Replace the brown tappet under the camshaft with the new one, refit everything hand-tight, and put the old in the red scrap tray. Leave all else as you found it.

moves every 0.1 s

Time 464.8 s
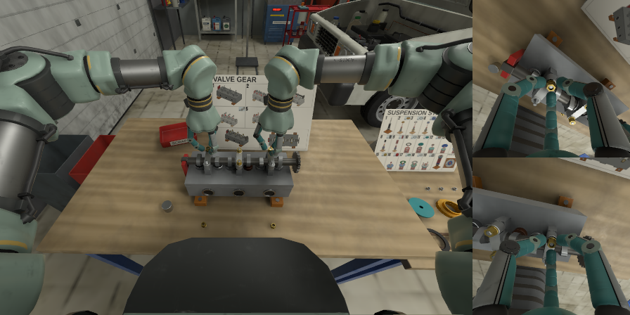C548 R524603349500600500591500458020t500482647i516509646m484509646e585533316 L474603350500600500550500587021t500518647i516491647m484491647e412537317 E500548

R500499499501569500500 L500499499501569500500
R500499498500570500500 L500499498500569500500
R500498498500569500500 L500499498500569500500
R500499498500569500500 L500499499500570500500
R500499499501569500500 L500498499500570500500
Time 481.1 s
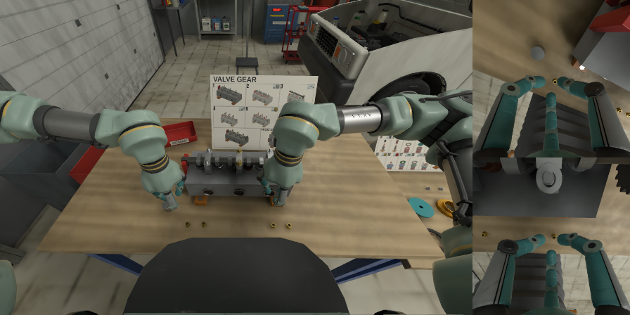C548 R524614316498600498582500442024t500480647i517510646m483510647e595551314 L450617314499600499562502578024t500520647i517490647m483490647e384541302 E500548

R481480515500566498500 L489481513500561499500
R480480516500566499500 L489481512500561499500
R480481516500566499500 L489481513500561500500
R480481516500566499500 L489482513500561500500
R480482516500566499500 L489482514500561500500
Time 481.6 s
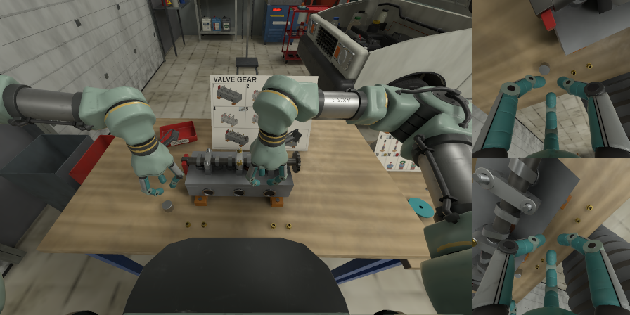C548 R515605323499600499496499400024t500480647i517510646m483510647e585553319 L446609320499600500600501498024t500520647i517490647m483490647e382532297 E500548

R480482516500566499500 L489482513500561500500
R480483517501566499500 L490481513500561499500
R480484517501565499500 L490481513500561500500
R479485517501565500500 L490481513500561500500e501484493
R478488518501561500500 L489481513500560500500e502484494
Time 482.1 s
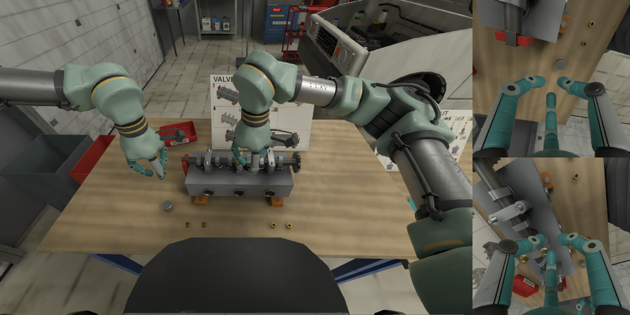C548 R506598331500600500415500448024t500480647i517510646m483510647e574554322 L441602326500600500560500420024t500520647i517490647m483490647e381525293 E500548

R479493518501555500500 L490481513500557500500
R484502514500539500500 L491482512500546500500
R490511508500523500500 L493484510500533500500
R496517503 L496489506500518500500
R499517500
